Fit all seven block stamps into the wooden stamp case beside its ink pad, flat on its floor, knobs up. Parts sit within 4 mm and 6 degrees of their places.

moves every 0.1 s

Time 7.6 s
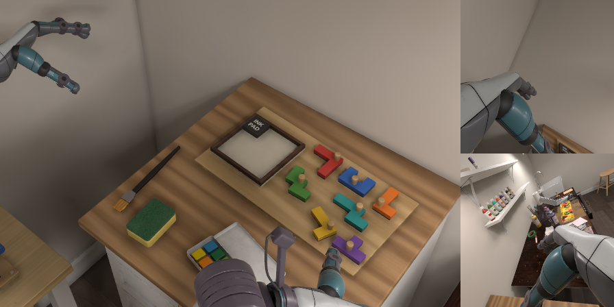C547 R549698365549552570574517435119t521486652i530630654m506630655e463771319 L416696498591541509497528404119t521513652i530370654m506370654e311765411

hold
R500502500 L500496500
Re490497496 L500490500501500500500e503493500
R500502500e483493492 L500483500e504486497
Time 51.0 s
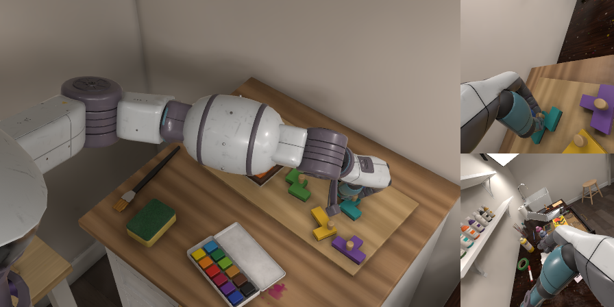C547 R616698328563552558559517421119t521486652i530630654m506630655e508764298 L565756455494595532403501477000t521458653i524428654m509446588e430698460

L500488501m500500496
L500482501
L500479500m500500496
L500479500500500501500
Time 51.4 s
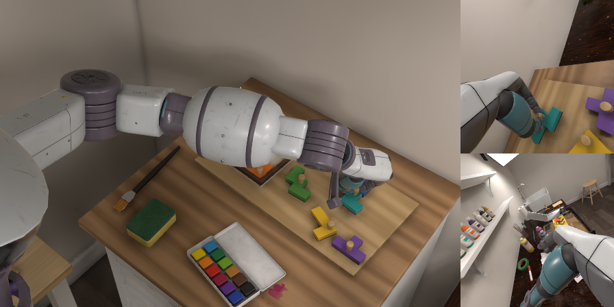C547 R616698328563552558559517421119t521486652i530630654m506630655e508765298 L565749456494595532403502477001t521458653i524428654m509446583e431695461

L500483500m500500496
L500489500
L500495500
Lm500498498
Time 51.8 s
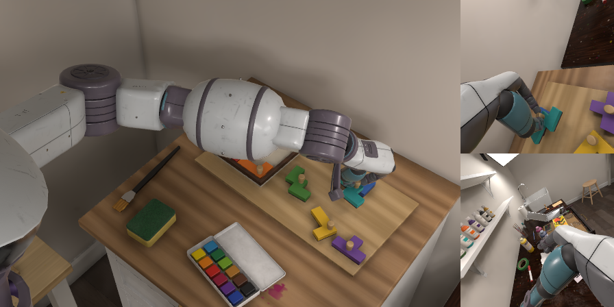C547 R616698328563552558559517421119t521486652i530630654m506630655e508765298 L564744456493595532403501477001t521458653i524428654m509446580e431693462

L500499500
hold
hold
L497499502500503500500
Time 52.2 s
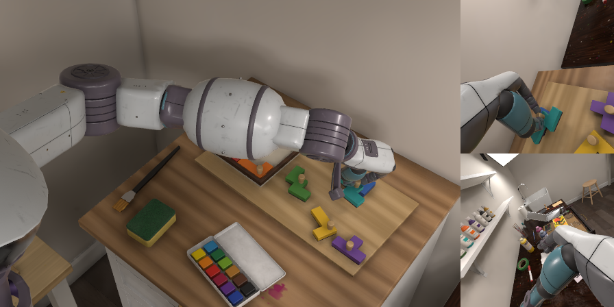C547 R616698328563552558559517421119t521486652i530630654m506630655e508765298 L564744456493595532403501477002t521458653i524428654m509444578e431692462

L493497504500506500500
L488496507500510500500
L485496509500513499500e475491512
L481497512500516499500
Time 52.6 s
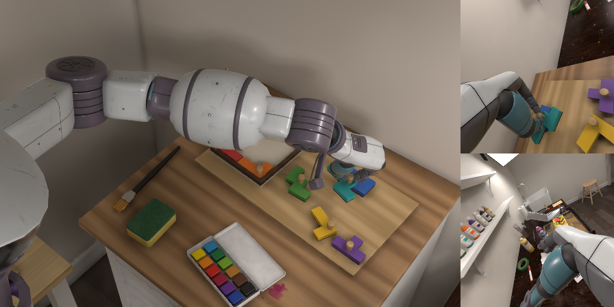C547 R616698328562552558559517421119t521486652i530630654m506630655e508765298 L560743459499594533400501492002t521458653i524428654m509444578e425691465

L479497513499519500500
L477498513499521500500
L477499514499521500500
L477499514499520500500
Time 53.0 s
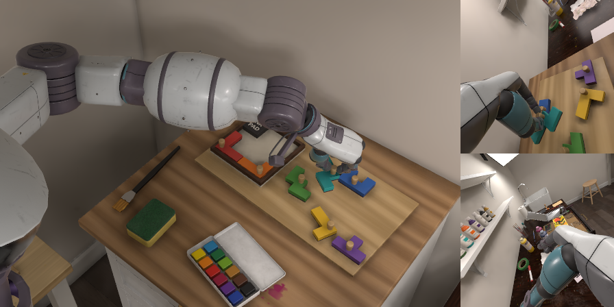C547 R616698328562552558559517421119t521486652i530630654m506630655e508765298 L551742464508594533402502520002t521458653i524428654m509444578e411686470

L478499514499520500500
L478499514499520500500
L478500514499520500500
L478500515499520500500e479491504
